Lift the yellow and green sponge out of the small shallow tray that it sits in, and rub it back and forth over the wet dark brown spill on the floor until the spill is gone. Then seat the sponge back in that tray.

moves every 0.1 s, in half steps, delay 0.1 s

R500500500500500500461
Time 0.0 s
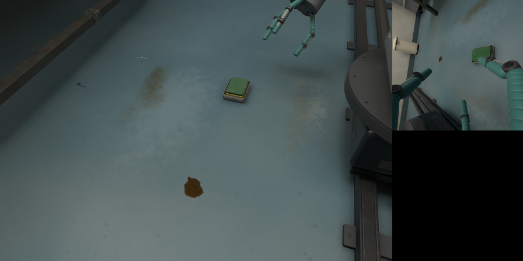C547 R565637473443563447457532584128e608533503

R488506502504496498500
R472514507508492494500
R454522509512486488500
R444530510516482484500
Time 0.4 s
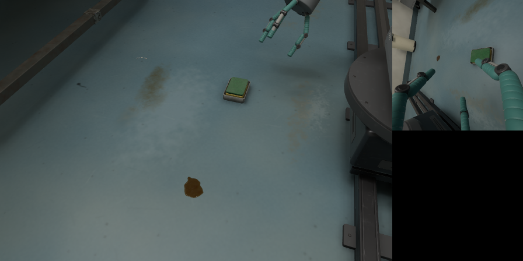C547 R561639474447566447454530584110e604532502

R438538512520478485500
R438542512520478485500
R440546510520480483500
R442550508520480483500
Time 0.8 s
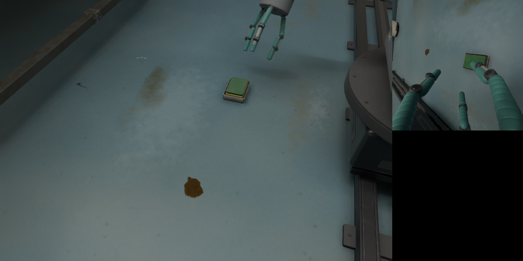C547 R548648477465579449444525579089e585534495

R450554507520480485500
R460560503520480487500
R470560501518484488500
R482552498512488490500
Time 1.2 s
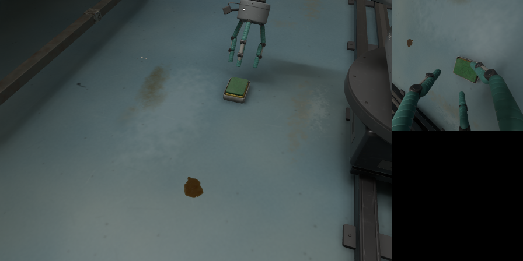C547 R537662478484589458434522572089e566544487

R492536498508494494500
hold
hold
hold
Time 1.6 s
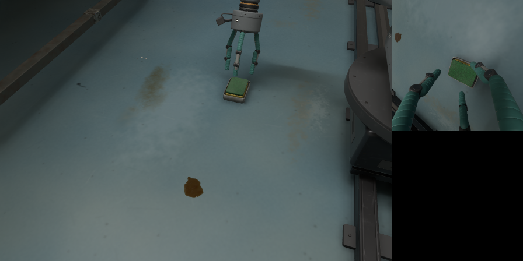C547 R536666478487591461432521571089e563547485

hold
R498518492
R496534482500502500500
R495542476
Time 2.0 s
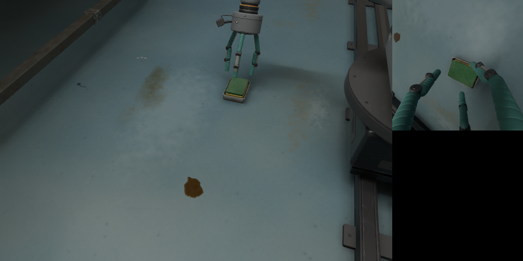C547 R536670476487591461433521571089e562550485

R497540478
R496534482
R496522490
R498512494
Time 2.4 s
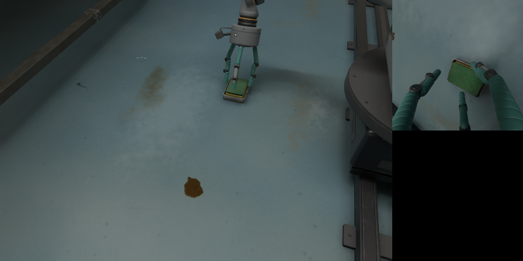C547 R535677472487591461433521571089e560555484

hold
hold
hold
R500498500500500500469
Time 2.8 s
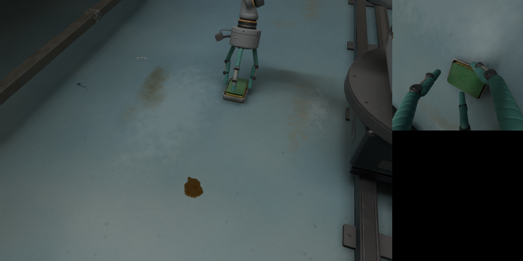C547 R535678471487591461433521571089e559556484

hold
R500500500
hold
hold
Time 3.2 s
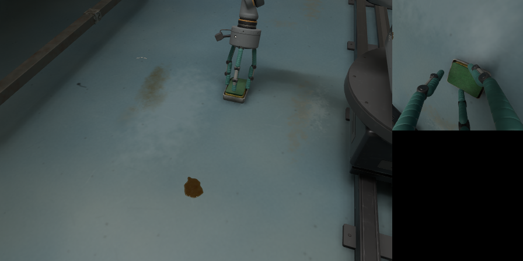C547 R535678471487591461433521571065e559556484

hold
R500500500500500500497
hold
R500502500500500500490
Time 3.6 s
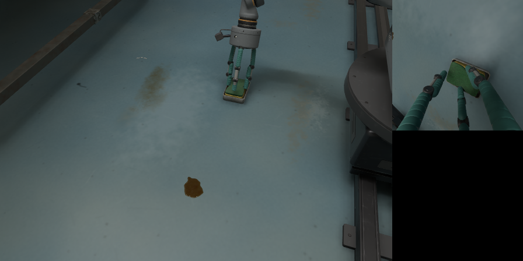C547 R535678471487591461433521571056e559556484

R500502500500500500505
R500490500500500500505
R500470500
R496452492
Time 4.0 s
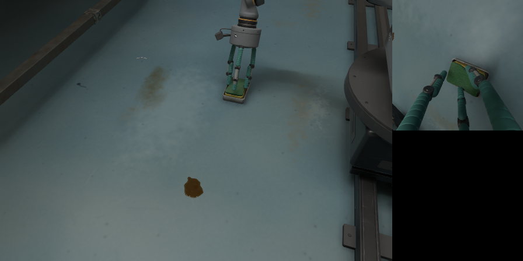C547 R535676472487591461433521571058e559555484

R491438480
R485448466
R483472454
R485492458498500500500
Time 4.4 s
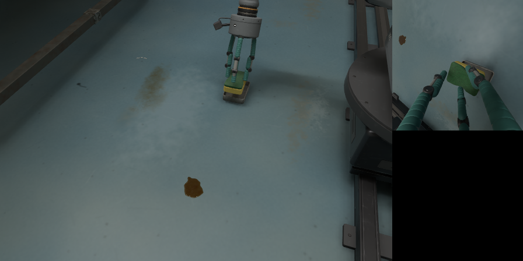C547 R533665465487591461433521572058e557542478

R493498480
hold
hold
hold
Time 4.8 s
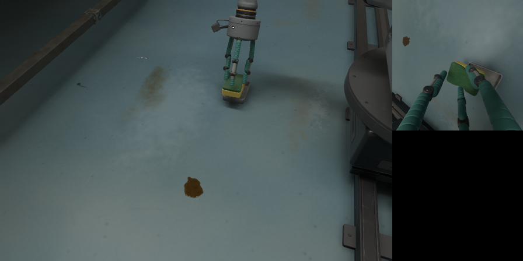C547 R532664462486591461433521571058e556542476

hold
hold
hold
hold
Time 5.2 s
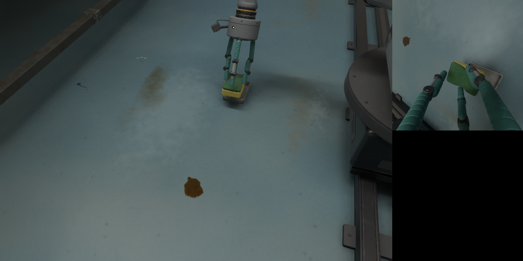C547 R532664462486591461433521571058e556542476

hold
R496498496500502500500
R483496474500508500500
R465496447500514500500
